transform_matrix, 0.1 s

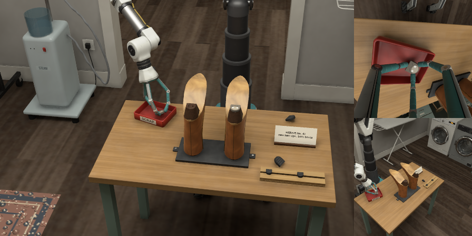R 463 -315 31, 27 30 -91, 49 78 40, 30, tips 0 -22 199, 19 11 199, -18 10 199. Base. Camera 2132 41 1244, -80 -13 -59, -14 99 -4
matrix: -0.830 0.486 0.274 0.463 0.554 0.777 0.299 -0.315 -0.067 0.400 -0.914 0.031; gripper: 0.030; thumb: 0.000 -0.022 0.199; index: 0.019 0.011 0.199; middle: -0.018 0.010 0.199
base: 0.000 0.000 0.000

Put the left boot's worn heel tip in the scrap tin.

matrix: -0.829 0.488 0.274 0.463 0.556 0.776 0.299 -0.315 -0.067 0.400 -0.914 0.032; gripper: 0.031; thumb: 0.000 -0.023 0.199; index: 0.020 0.011 0.199; middle: -0.019 0.011 0.199
